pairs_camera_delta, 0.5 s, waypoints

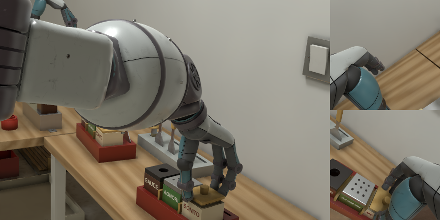R 76 151 959, -6 96 27, 80 -12 59, 54, tips 23 21 154, 30 95 155, 5 94 157. L -370 -243 1605, -7 96 29, -90 7 -43, 119, tips 21 14 152, 30 -130 154, 6 -130 154. Base. Camera 516, 7 -96 -29

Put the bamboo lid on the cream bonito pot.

R: position x=+0 y=+8 z=+3 rotation rx=+0.7 ry=+0.0 rz=+0.0 grip=-15 thumb thumb_x=+0 thumb_y=+8 thumb_z=+0 index index_x=+0 index_y=-4 index_z=-1 middle middle_x=+0 middle_y=-5 middle_z=-1 | L: position x=+0 y=+0 z=+0
